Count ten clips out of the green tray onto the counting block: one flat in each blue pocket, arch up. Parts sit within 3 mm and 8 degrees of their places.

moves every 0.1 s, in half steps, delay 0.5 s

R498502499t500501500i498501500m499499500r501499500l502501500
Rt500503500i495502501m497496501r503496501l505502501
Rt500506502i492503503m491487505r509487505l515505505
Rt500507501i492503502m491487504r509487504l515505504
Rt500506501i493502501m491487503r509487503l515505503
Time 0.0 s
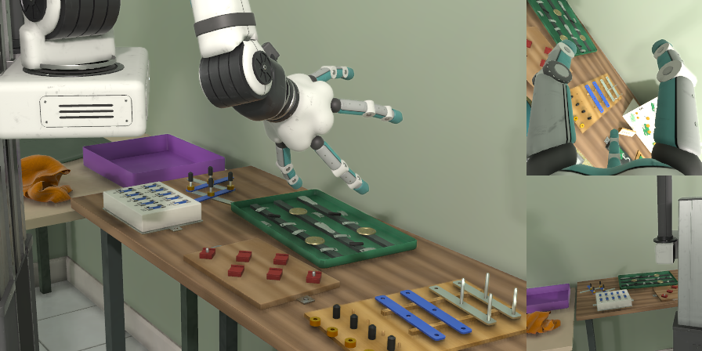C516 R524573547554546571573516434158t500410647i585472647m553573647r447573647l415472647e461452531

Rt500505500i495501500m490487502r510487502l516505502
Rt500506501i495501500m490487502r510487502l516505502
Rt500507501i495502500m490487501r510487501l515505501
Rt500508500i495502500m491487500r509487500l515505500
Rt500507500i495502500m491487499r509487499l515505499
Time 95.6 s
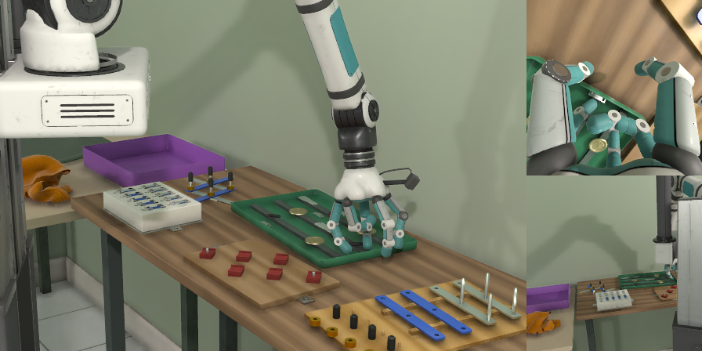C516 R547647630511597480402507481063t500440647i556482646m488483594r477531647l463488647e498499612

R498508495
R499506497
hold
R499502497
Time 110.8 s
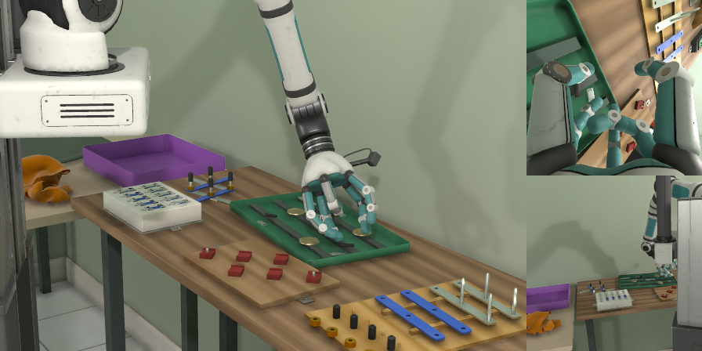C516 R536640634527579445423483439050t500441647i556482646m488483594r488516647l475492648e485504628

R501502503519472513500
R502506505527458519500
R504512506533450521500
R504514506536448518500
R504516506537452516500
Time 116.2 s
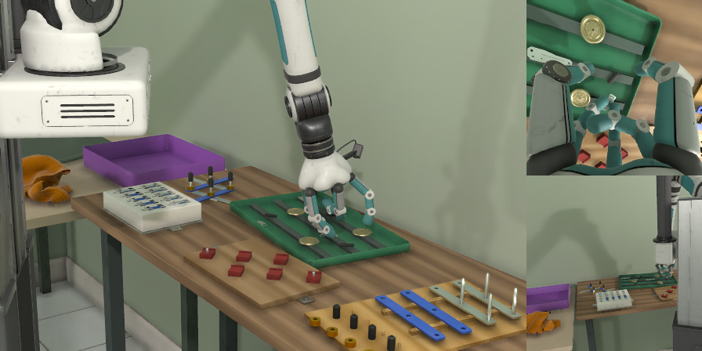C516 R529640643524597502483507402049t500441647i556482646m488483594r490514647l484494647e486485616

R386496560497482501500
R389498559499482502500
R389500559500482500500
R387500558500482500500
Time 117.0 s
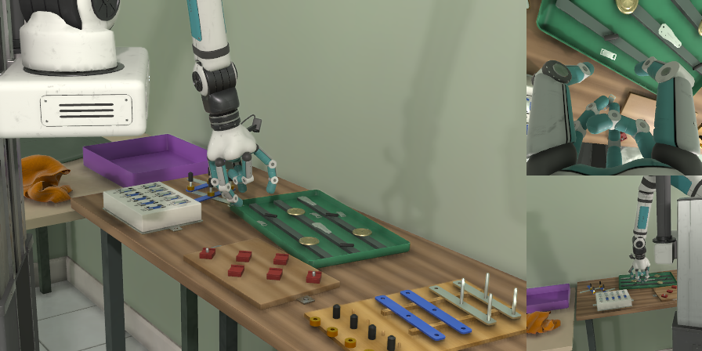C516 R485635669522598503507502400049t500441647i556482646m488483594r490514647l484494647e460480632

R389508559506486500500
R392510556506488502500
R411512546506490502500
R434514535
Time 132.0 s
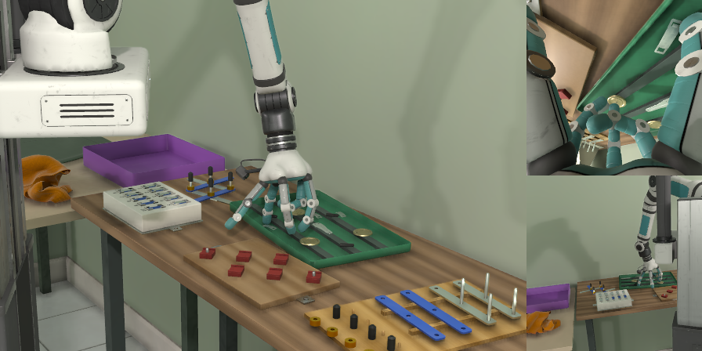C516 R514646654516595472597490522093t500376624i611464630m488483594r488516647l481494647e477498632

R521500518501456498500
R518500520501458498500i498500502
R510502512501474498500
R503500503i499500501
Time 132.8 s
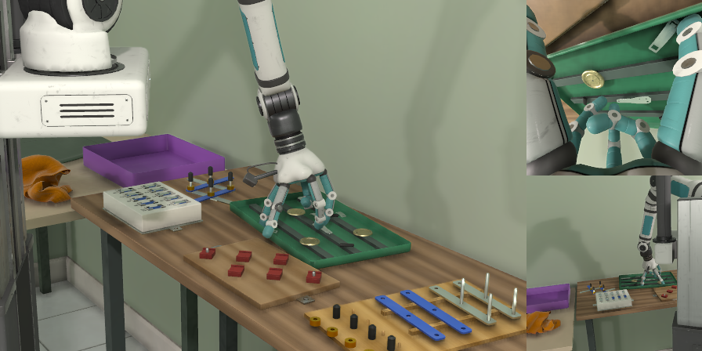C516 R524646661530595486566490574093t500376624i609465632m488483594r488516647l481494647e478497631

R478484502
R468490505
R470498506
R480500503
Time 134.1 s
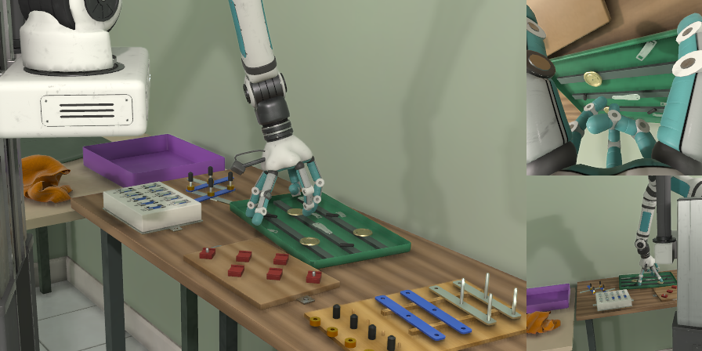C516 R518640662530595487566490575093t500376624i609465632m488483594r488516647l481494647e473491631

R462512511511490534500
R460516511514490533500
R460518509517490530500
R469518508516492525500
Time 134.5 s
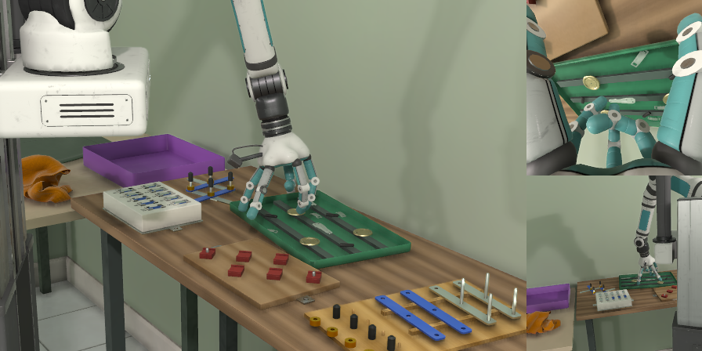C516 R512640664518598488563498577093t500376624i609465632m488483594r488516647l481494647e474490630

R476516506515496518500
R484514503508498512500
R492510499504498506500
R496506499
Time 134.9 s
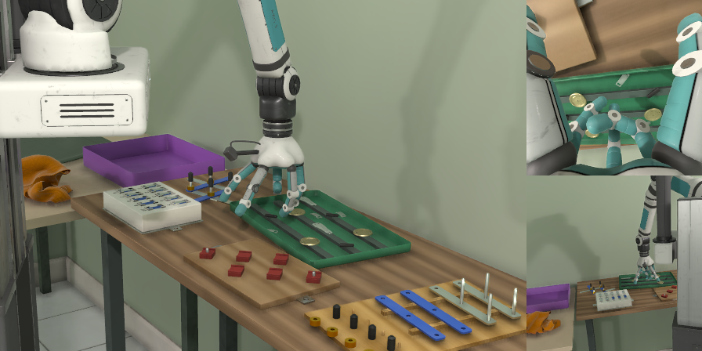C516 R503642667496600496557506582093t500376624i609465632m488483594r488516647l481494647e477492629

hold
hold
hold
hold
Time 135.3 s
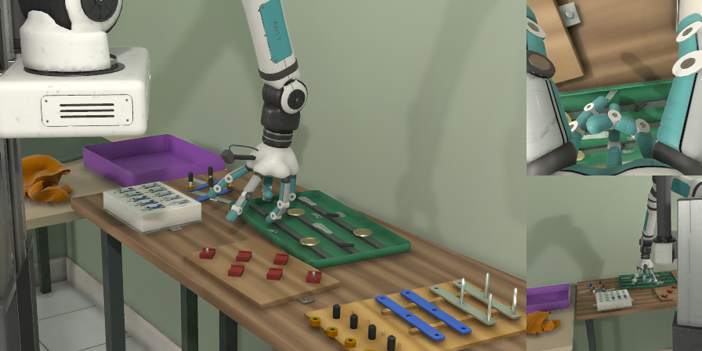C516 R499645669484599504554506584093t500376624i609465632m488483594r488516647l481494647e480494628

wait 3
R500510500t500498498r499501500
R500520500
R500522500t500499499
R500518500
R498512499t500501501
R499508497
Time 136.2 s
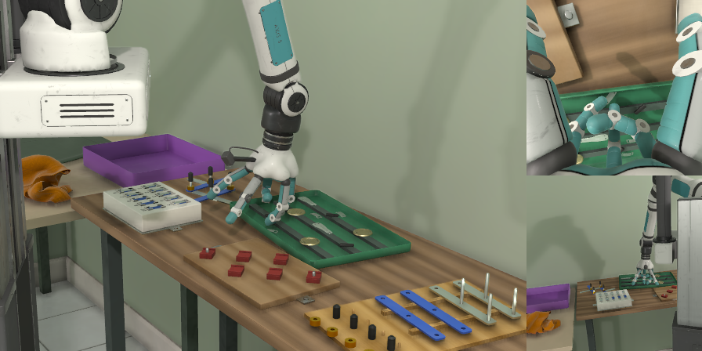C516 R499646669483599504554505584093t500376624i609465632m488483594r488516647l481494647e480495629

R499504497
Rt500499499
Rl498501500
hold
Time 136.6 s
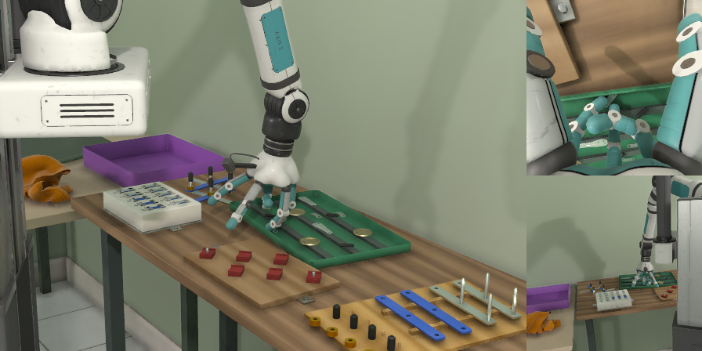C516 R499650669483599504554506584095t500375622i609465632m488483594r488517647l481494647e481499630

Rt500500501
R496502499
hold
hold
Rr501500500l500499500
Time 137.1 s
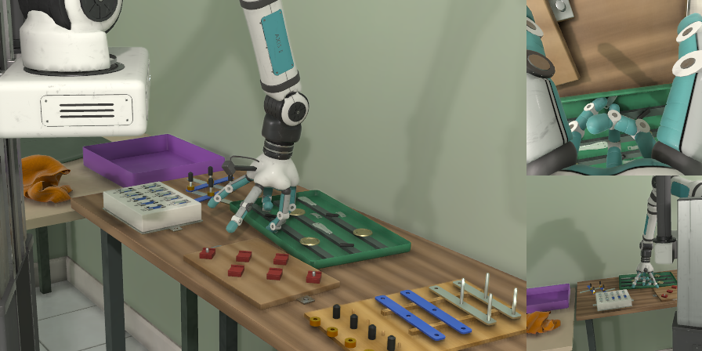C516 R499651670484599504554505584095t500375623i609465632m488483594r488516647l480494647e481499630

Rt500499499l501499500
Rl502499500
Rl502499500
Rt500501501l501500500
Rr501499500l501501500
Rl501501500
Rt500499499
Rl501501500
Rl501501500
Rt500501501l501501500
Rt500501501l501500500
Rl501500500
Rt500499500l501500500
Rl501501500
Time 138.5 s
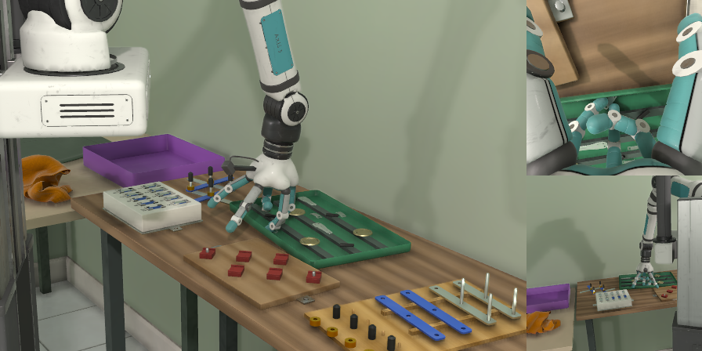C516 R499651670484599504554505584095t500374622i609465632m488483594r488516647l483494647e481499630

Rl501501500
Rt500501501l501501500
Rt500501501l501501500
Rl501501500
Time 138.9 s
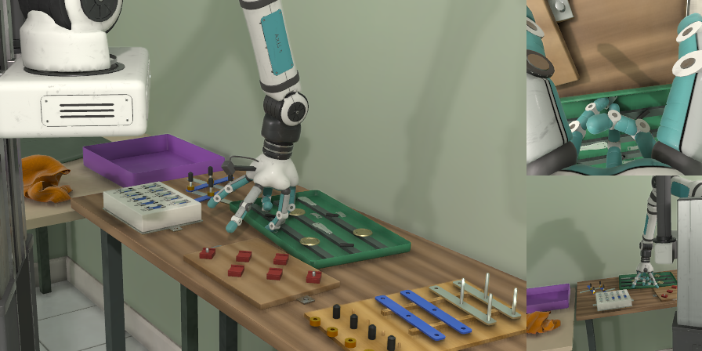C516 R499651670484599504554505584094t500375623i609465632m488483594r488516647l484495647e481499630

Rt500499499l501501500
hold
Rl501501500
hold
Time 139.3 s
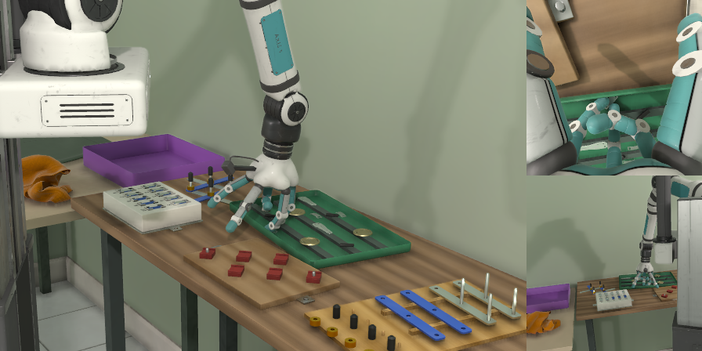C516 R499651670484599504554505584094t500375622i609465632m488483594r488516647l484495647e481499630

Rt500501501l502502500
Rl501501500
hold
R500500500
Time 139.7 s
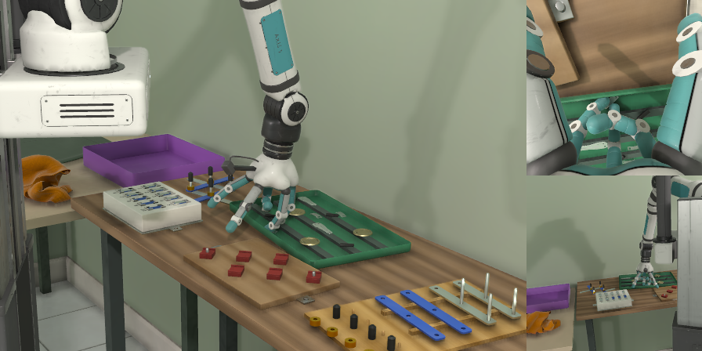C516 R499651669484599504554505584094t500374622i609465632m488483594r489516647l485495647e481499630

R502500501
R502498501t500499499
hold
hold
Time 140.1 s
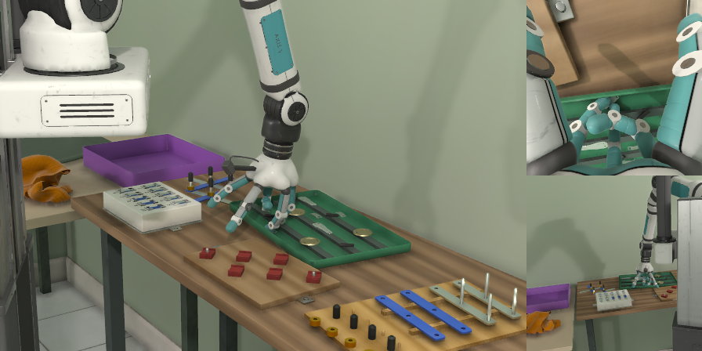C516 R499651669484599504554505584094t500375623i609465632m488483594r489516647l486495647e481499630

Rl501501500
hold
hold
Rr500498500l498500500
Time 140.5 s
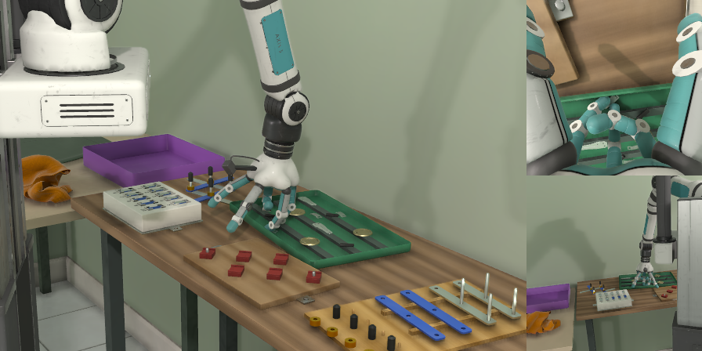C516 R499650670483599504554506584094t500375622i609465632m488483594r489516647l486495647e481499630

hold
hold
hold
Rl501502499
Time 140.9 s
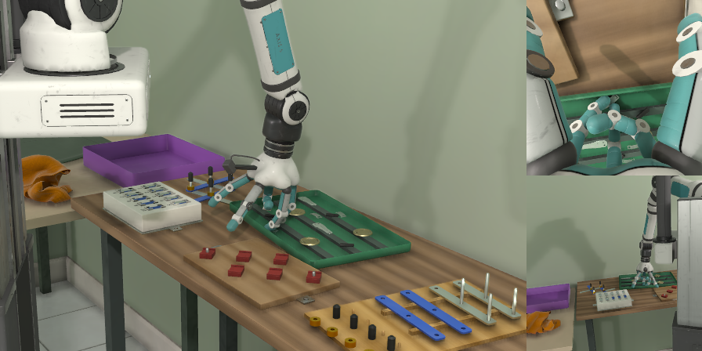C516 R499650670483599504554505584095t500374622i609465632m488483594r489516647l486495648e481499630

Rl503502498
Rl503503498
hold
hold
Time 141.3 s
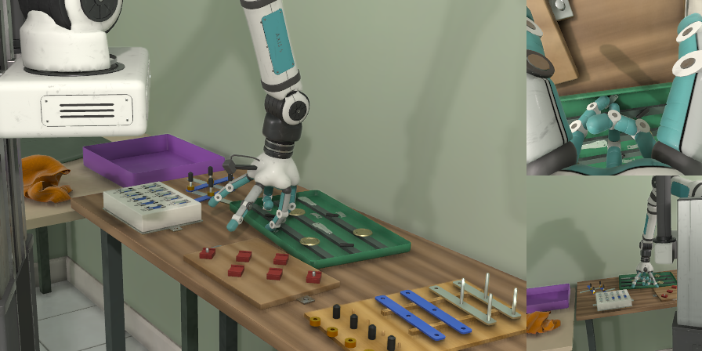C516 R499650670483599504554505584094t500374622i609465632m488483594r489515647l484495648e481499630

R499492497r500498500l501502500
R499486497l500502500
R501482498
R501480498
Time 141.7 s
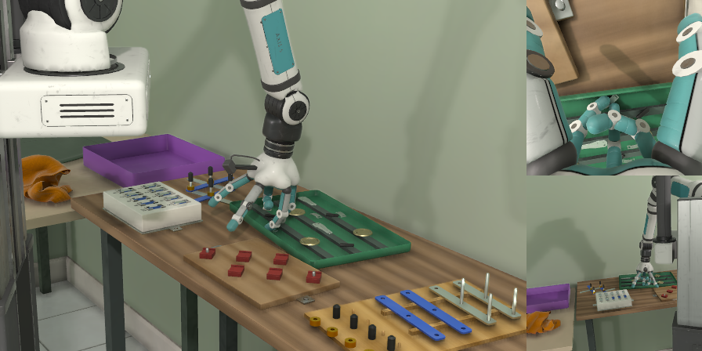C516 R499650670483599504554505584094t500374622i609465632m488483594r489516648l486495647e481499630

R502472501
R497468501502502501500
R482468504506518502500
R462470510507538505500
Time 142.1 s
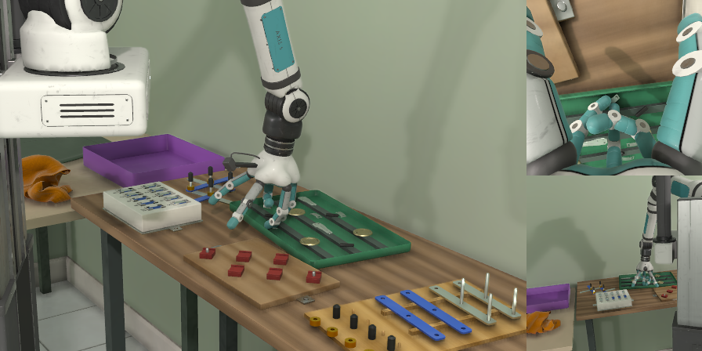C516 R499648670483599504554505584095t500374622i609465632m488483594r488516648l487496646e480497629

R443476517508558507500
R428482522509572510500
R423488525508576507500
R423490525504574506500
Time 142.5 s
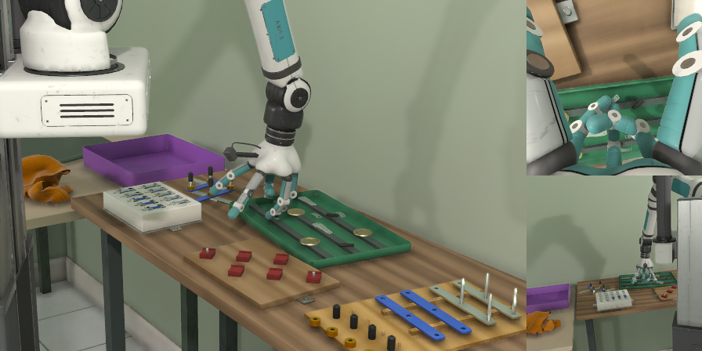C516 R499642670483598506555505583095t500374622i609465632m488483594r488516648l487496646e479491627

R423494525502572505500
R423496525501570503500
R421498522500566500500
R421498522498564499500
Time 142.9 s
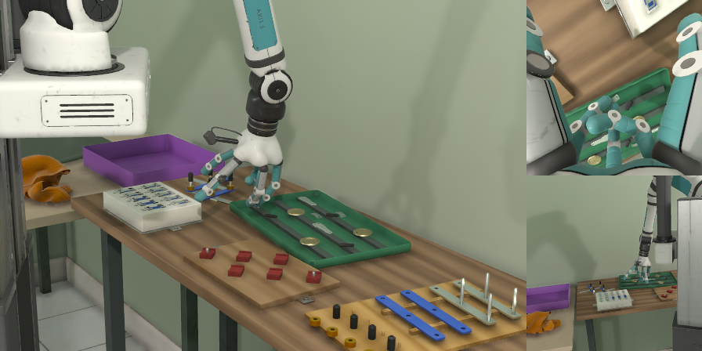C516 R487637675484597519586504551095t500374622i609465632m488483594r488516648l487496646e471484628

R421500522498566499500
R423502523498564499500
R424504521499562502500
R427506520497564501500
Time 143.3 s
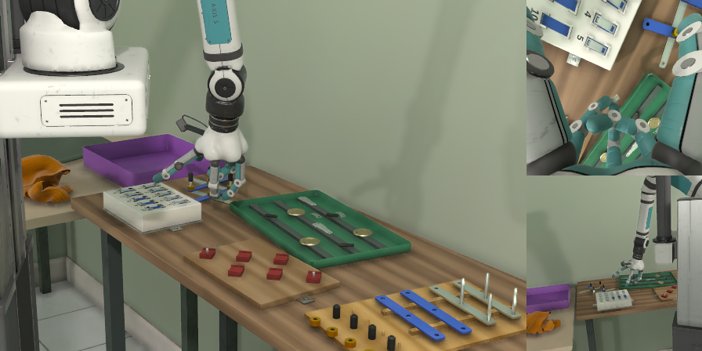C516 R471636681494596526600506501095t500374622i609465632m488483594r488516648l487496646e458480633

R427508518497568503500
R424512517495570507500
R435514514495560509500
R453514511497548508500
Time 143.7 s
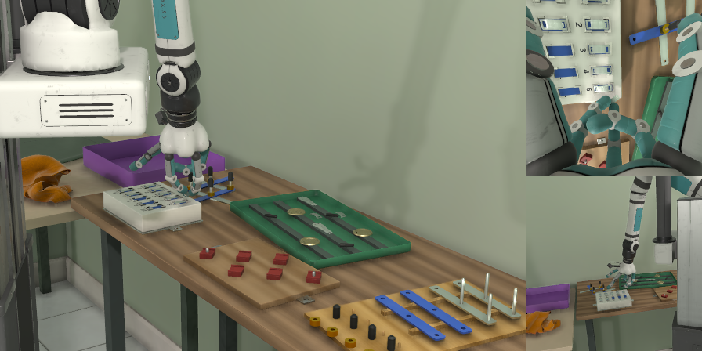C516 R457635686505597524591505460095t500374622i609465632m488483594r488516648l487496646e446480636

R473514505498530506500
R487512501499514504500
R496508499
hold
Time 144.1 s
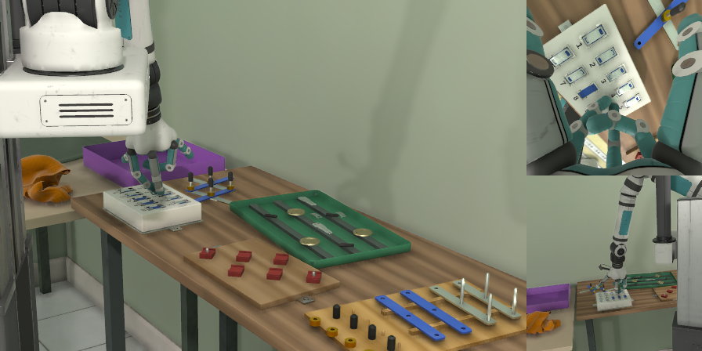C516 R442637691513598517562505421095t500374622i609465632m488483594r488516648l487496646e432482640

hold
hold
hold
hold
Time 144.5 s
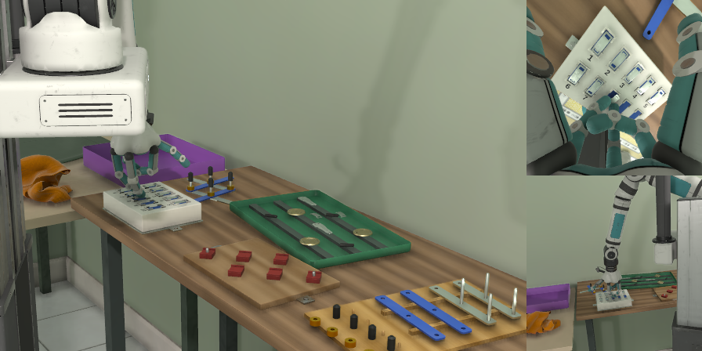C516 R435639692513598511540505409095t500374622i609465632m488483594r488516648l487496646e428486642

R503502499
hold
hold
hold
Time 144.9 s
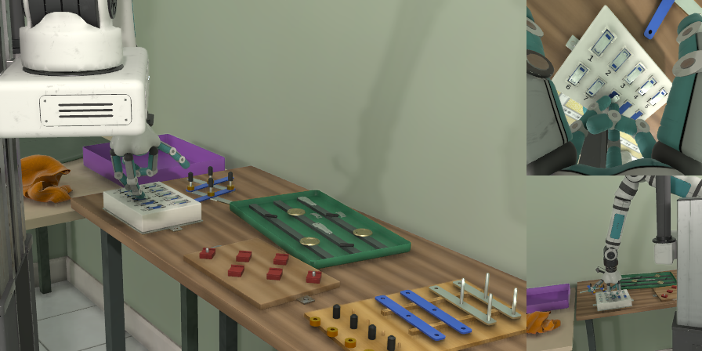C516 R435640692513599512540506409095t500374622i609465632m488483594r488516648l487496646e428486642

R499502497499488497500
R496502499496474492500
R494502500495464492500
R494502500496464492500
R496504499496468492500
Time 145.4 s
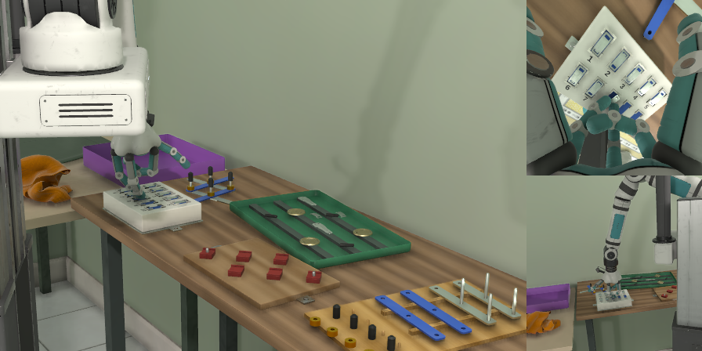C516 R435640693513599512541506409095t500374622i609465632m488483594r488516648l487496646e428486642

R496504499498474495500
R498504499499486497500
Rr500499500l498499501
hold
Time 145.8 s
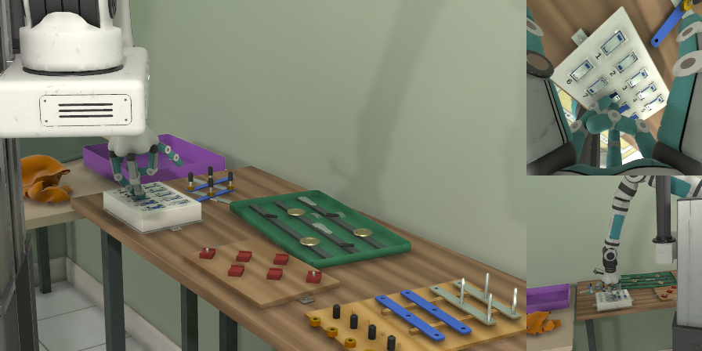C516 R434640693515598512560500420095t500374622i609465632m488483594r488516648l487496646e426486642

hold
hold
Rl500501500
hold
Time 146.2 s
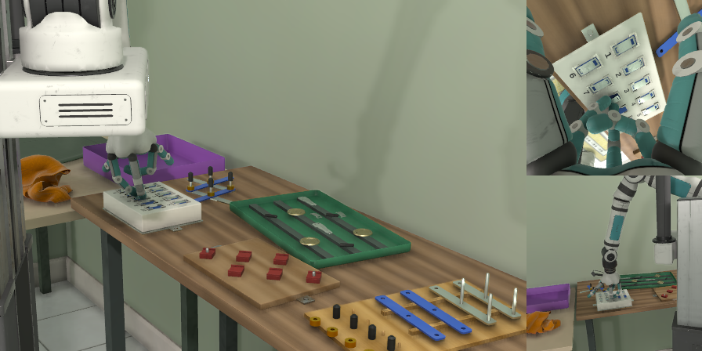C516 R433640693516598512569498428095t500374622i609465632m488483594r488516648l487496646e425487642

hold
R501502498498494506500l501501499
R503504499494490511500
R503504499497492509500l501501499
R503504499498496506500
R501504498l500501500
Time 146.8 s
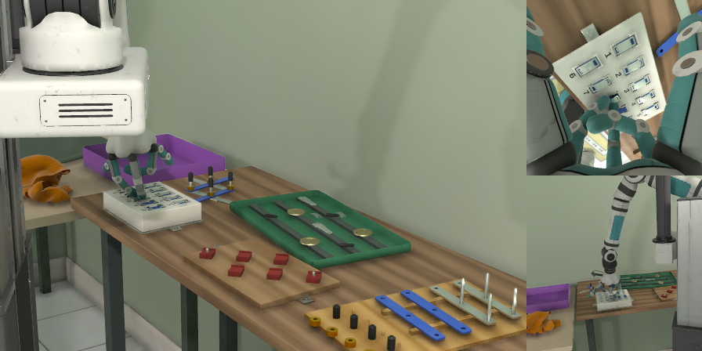C516 R433640693516598512569498428095t500374622i609465632m488483594r488516648l486495647e425487642

hold
Rl500502500
hold
Rl499502501
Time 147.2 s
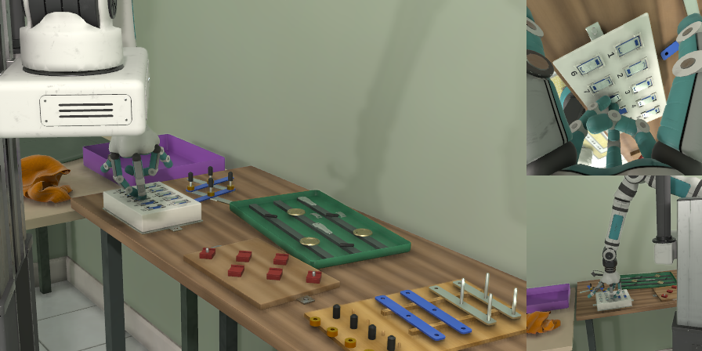C516 R434641693510599510573500432095t500374622i609465632m488483594r488516649l487496646e428487643

hold
Rl498501501
hold
Rr499501500l499500500
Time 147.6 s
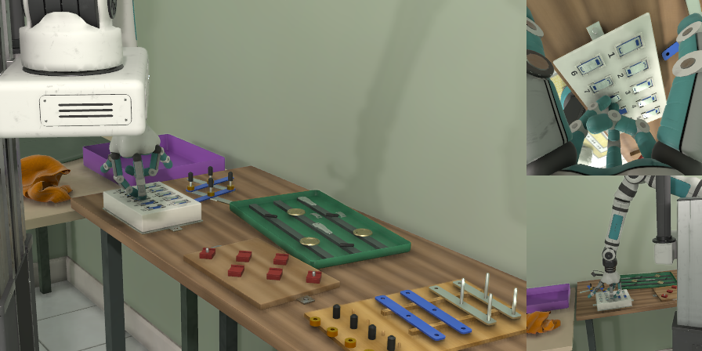C516 R434641693510599510573500432094t500374622i609465632m488483594r488516648l487496646e428487643

Rl499500500
Rl499500500
hold
Rr499502500l499500500
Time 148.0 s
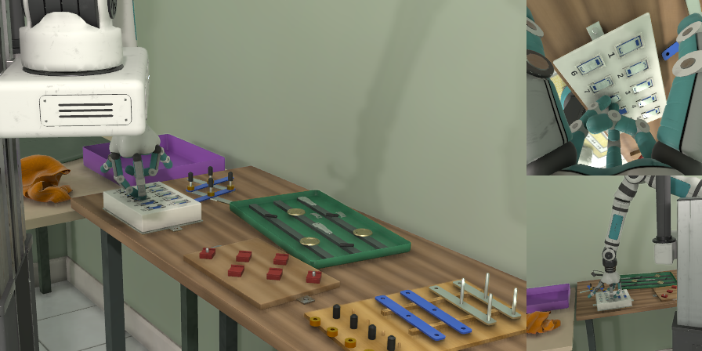C516 R434641693510599510573500432094t500374622i609465632m488483594r488516648l487495647e428487643

Rl499500500
Rr498502501l499500500
Rl499499500
Rl499499500
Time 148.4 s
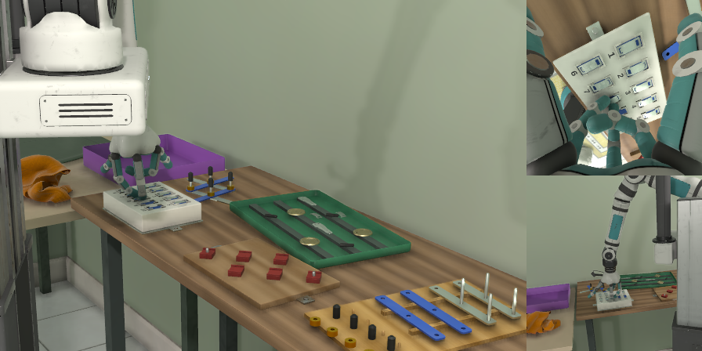C516 R434641693510599510573500432095t500374622i609465632m488483594r488516648l486495647e428487643

Rl499500500
Rl499500500
Rr499501501
hold
Rt500502502r498501501
R499500497
R499496497t500501501r497502502
R501492498r497503502
R504488500r500502500l499500500
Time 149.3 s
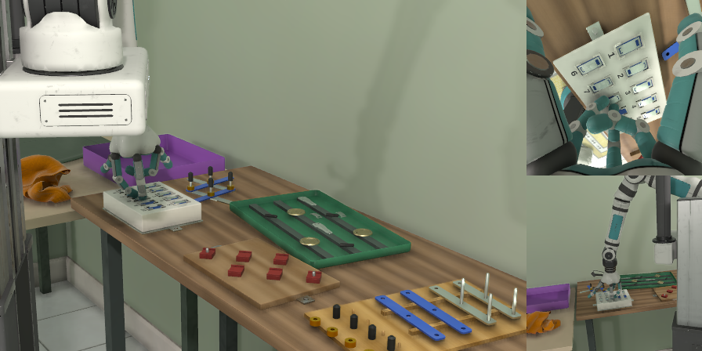C516 R434641693510599510573500432095t500375622i609465632m488483594r487517648l484494647e428487643

R518478496505496498500r500502499
R535470492511494498500
R552476485513492499500r500501498
R566488484515490499500r501500498
R570498483514490503500
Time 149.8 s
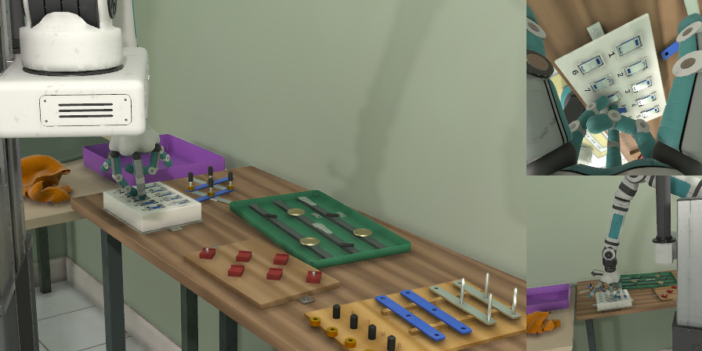C516 R434640693510599510573500432096t500376624i609465632m488483594r484519650l484494647e428487642

R566502484512492507500
R566504484512492509500
R566506484510492512500
R568508483509494516500
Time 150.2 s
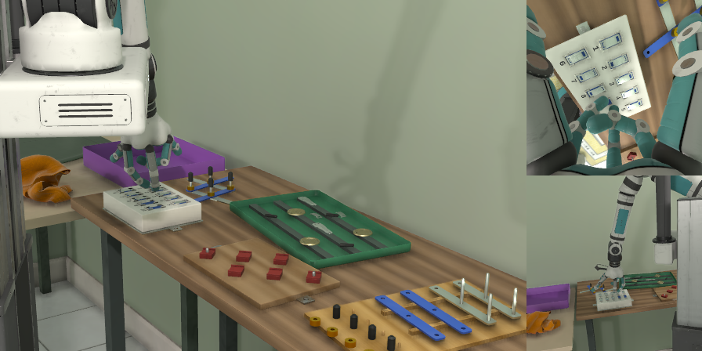C516 R444634692510598520577505437097t500376624i609465632m488483594r485520647l483494647e435480638

R570510483508494520500
R576510479505490521500
R575510475503490520500
R573506480500488517500
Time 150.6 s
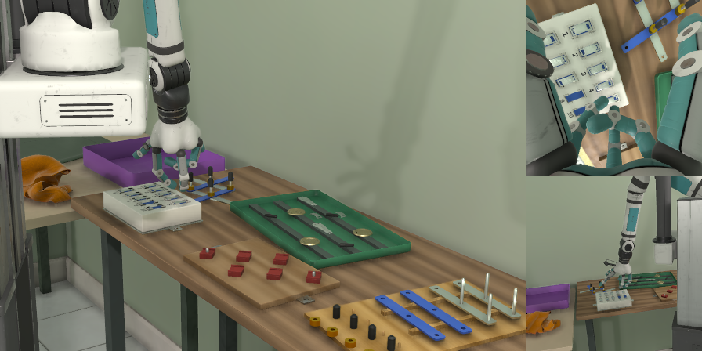C516 R458634689503596529580515442096t500376624i609465632m488483594r486520647l483494647e447480636

R574508478496486516500
R578506480491484512500
R580506478488482508500
R585504478484480503500
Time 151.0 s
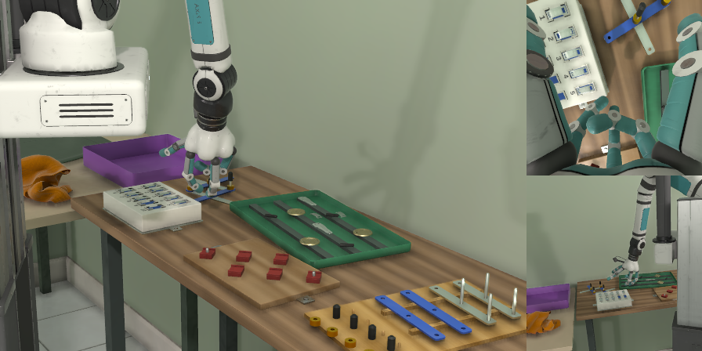C516 R473636686487594532580529448096t500376624i609465632m488483594r486520647l483494647e464483632

R587502477480478497500
R589500479476476491500
R587498483470474483500
R587500485466474477500
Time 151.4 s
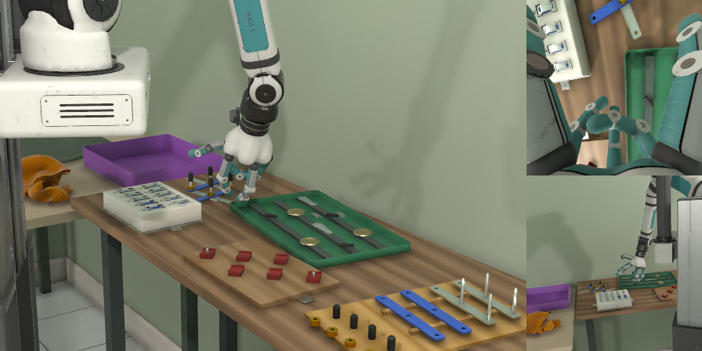C516 R489637682475593525582535455096t500376624i609465632m488483594r486520647l483494647e477489628

R585502489462474471500
R577508494464476470500
R558516500470482472500
R534522500480488480500
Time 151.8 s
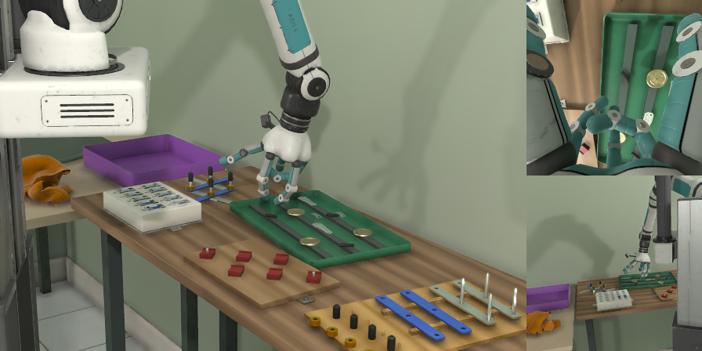C516 R509637677477597504591523465096t500376624i609465632m488483594r486520647l483494647e483496627

R513520500489494490500
R501514498
R496506499501498498500
hold
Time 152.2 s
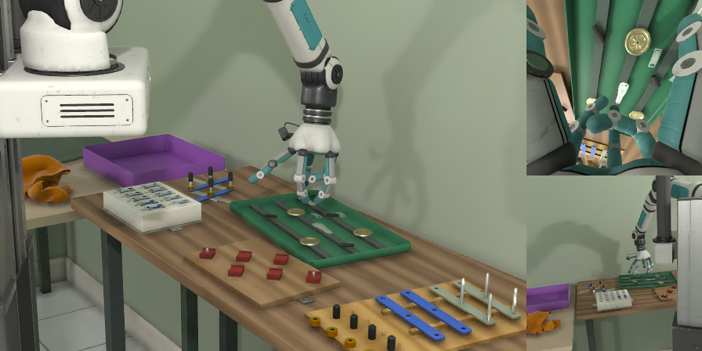C516 R526638675498597477597497477096t500376624i609465632m488483594r486520647l483494647e482506631

hold
hold
hold
hold
